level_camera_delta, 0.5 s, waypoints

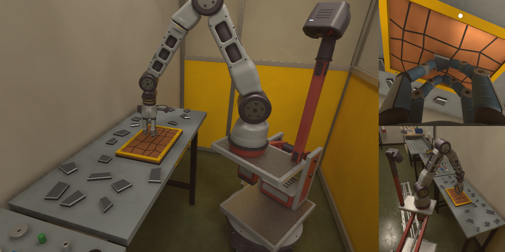R -179 481 937, -7 99 9, 7 9 -99, 24, tips 18 -18 146, 18 22 146, -18 6 145, -18 -5 146. Base. Camera 546, 1 43 90, 100 -2 0

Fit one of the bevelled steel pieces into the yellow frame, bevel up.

R547500604506540503485t500509497i500486496m500488494r500513494 B500500500
